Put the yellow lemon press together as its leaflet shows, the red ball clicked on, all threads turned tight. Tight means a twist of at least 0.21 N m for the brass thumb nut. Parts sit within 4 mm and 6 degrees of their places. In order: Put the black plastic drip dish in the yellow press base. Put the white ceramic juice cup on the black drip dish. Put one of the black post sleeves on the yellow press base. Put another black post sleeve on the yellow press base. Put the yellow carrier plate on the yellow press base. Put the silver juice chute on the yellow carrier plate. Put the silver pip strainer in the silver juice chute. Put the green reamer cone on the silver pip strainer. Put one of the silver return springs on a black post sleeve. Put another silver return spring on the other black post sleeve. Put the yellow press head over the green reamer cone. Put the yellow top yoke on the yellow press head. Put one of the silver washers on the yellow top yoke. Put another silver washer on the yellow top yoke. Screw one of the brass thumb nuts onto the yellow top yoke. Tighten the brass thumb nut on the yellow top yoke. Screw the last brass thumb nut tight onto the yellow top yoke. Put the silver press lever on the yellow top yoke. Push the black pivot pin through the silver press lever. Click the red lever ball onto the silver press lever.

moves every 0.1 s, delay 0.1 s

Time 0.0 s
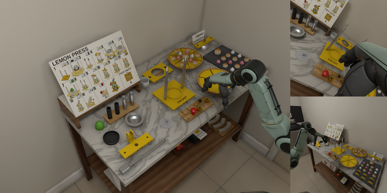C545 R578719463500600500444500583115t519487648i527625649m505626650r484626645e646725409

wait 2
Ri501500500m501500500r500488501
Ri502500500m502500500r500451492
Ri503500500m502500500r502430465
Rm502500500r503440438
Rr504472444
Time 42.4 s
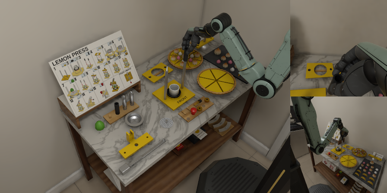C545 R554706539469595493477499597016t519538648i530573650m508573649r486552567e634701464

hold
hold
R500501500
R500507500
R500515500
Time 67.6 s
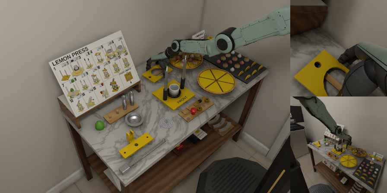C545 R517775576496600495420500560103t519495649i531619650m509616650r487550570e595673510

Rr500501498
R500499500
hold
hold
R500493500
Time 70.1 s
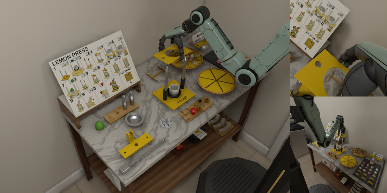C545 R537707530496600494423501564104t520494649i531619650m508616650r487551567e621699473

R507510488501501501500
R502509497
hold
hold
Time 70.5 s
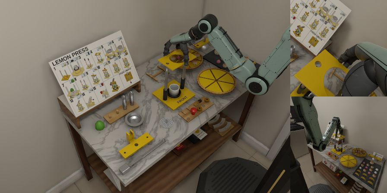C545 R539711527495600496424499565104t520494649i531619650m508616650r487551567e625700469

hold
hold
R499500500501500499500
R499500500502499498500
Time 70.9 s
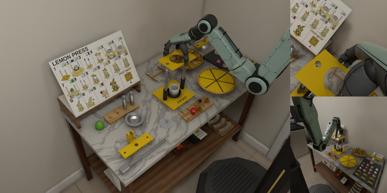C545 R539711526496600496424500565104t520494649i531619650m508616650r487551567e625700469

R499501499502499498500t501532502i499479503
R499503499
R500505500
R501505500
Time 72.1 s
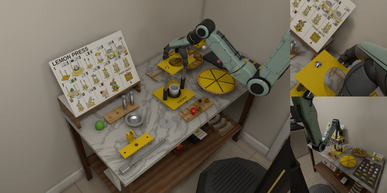C545 R538717527498600498423500564104t519494649i531618650m508616650r487551567e627700467

R500505499
R500505500
R500504500
R501504500
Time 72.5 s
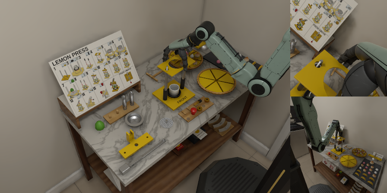C545 R538719526498600498423500564104t519494649i531618650m508616650r487551567e628701467

R501504500
R500504500
R500504500
R500503500
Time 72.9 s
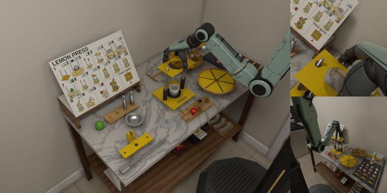C545 R538721526498600498424500564104t519494649i531618650m508616650r487551567e629701466

R500502500
hold
hold
R501505500
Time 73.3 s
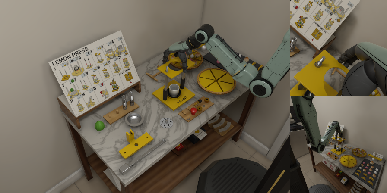C545 R538722527498600498423500564104t519494649i531618650m508616650r487551567e629701466

R501513500
R500522500
R500530500501500500500
R500534500
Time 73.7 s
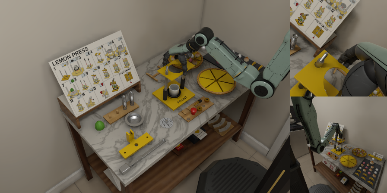C545 R538730527498600498423500564104t519494649i531618650m508616650r487551567e632701464

R501535500
R501534500
R500533500
R500527500
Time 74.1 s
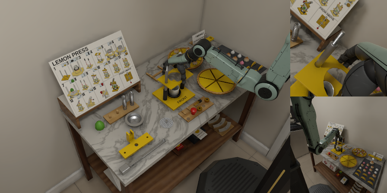C545 R538747527498600498423500564104t519494649i531618650m508616650r487551567e634702462

R501520500
R501512500
R500506500
R500502500
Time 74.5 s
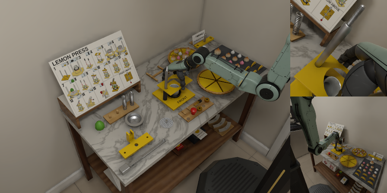C545 R539754527498600498423500564104t519494649i531618650m508616650r487551567e635702461

hold
hold
hold
R500500500t501516502i499489501m500494500
Rt501500500i500499500m500499500
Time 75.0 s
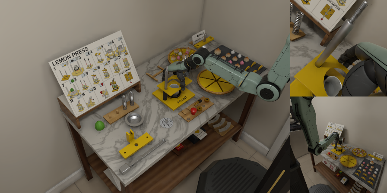C545 R539754527498600498423499564104t519494649i531619650m508616650r487551567e635702461

Rt500499500i500501500m500501500
Rm500501500
Rt500501501i500501501m500501500
Rt500500501i500501500m500502500
Rt500497499i500503499m500505500r500500501
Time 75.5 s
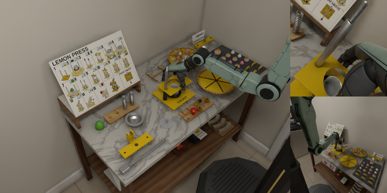C545 R539754527498600498424499564109t519491648i531621650m508617650r487551567e635702461

Rt500496499i500504499m500508500r500498506
Rt500496499r500497508
Rt500498500r500497508
Rr500499506
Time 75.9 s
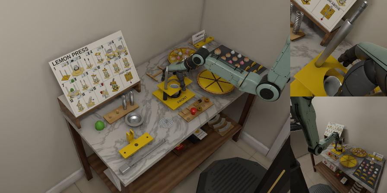C545 R539754527498600498423499564115t519486647i531625649m508625650r487548575e635702461

Rr500500504
Rr500500503
hold
Rr500500501
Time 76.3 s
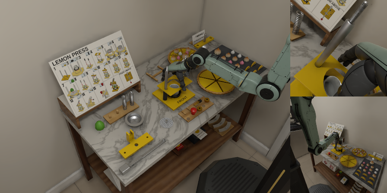C545 R539754527498600498423499564115t519486647i531625649m508625650r487548580e635702461

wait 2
R500493500
R500485499
R497473498
R494464495t500504502i500497501m500499500
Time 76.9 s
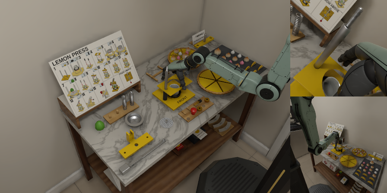C545 R539750526498600498424499564115t519486647i531625649m508625650r487548580e635702461

R488457491501499500500
R483454487t500510503i500494502m500496500r500500498
R480455482501499500500t500501500i500499500m500498499r500501500
R477460476500499501500t500499500r500500501
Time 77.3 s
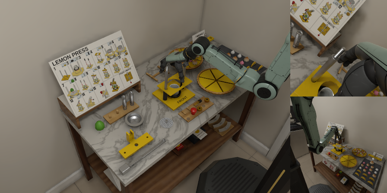C545 R533731522497600500423498564109t519493649i531621651m508623650r487548579e629701464

R475470468500499500500t500496499r500500501
R473482460500498500500
R473493456500498500500
R474503455500498499500
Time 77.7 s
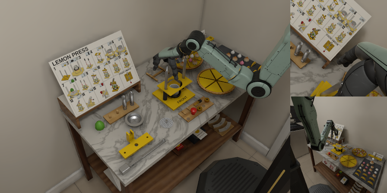C545 R522719507497600501422497562111t519490648i530617652m508623649r487548580e622700463

R473511456500498499500
R473519459
R471526465499498500500
R470532471499498500500
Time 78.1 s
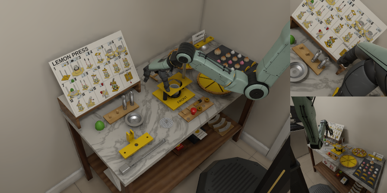C545 R510726488498600502421498561110t519490648i530617652m508623649r487548580e616699460

R470537478
R470540484499499500500
R471542490
R472543493
